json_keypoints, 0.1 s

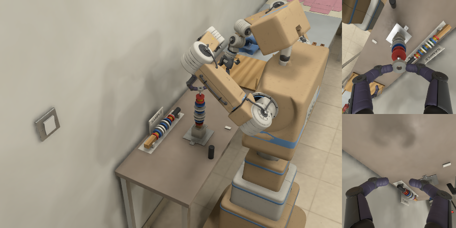R 396 -270 141, 24 35 -91, -82 57 0, 41, tips 0 -29 130, 0 28 130. L 360 23 281, 9 -10 -99, 76 65 0, 24, tips 0 21 130, 0 -19 131. Base. Camera -216 1265 1275, 39 -66 -64, -87 -49 -2
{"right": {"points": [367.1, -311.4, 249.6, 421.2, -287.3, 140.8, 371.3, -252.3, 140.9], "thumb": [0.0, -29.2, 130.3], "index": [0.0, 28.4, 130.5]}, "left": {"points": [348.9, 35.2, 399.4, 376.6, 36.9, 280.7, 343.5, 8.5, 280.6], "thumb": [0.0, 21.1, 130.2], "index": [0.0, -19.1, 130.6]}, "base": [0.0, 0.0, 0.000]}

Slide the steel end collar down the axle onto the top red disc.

{"right": {"points": [367.2, -311.2, 249.5, 421.3, -287.1, 140.8, 371.5, -252.2, 140.8], "thumb": [0.0, -29.4, 130.3], "index": [0.0, 28.4, 130.4]}, "left": {"points": [348.8, 35.4, 383.6, 370.6, 32.0, 264.8, 349.1, 13.6, 264.7], "thumb": [0.0, 17.7, 128.7], "index": [0.0, -13.8, 128.4]}, "base": [0.1, -0.1, 0.000]}
